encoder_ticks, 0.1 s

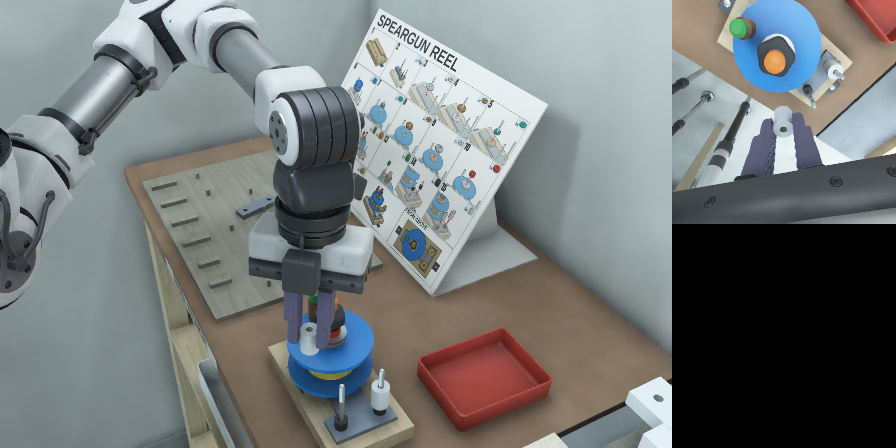R joints -31 108 74 130 61 86 40, 484 -227 1007, -10 -5 -99, 61 -79 -2, 19. Torso joints 614. Base. Camera 191 -638 1503, 51 64 -58, 78 -62 0
1700,3279,2892,3529,2746,3024,2507,19,614,0,0,2048

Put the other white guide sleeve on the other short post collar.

1755,3276,2935,3475,2778,3011,2515,0,614,0,0,2048
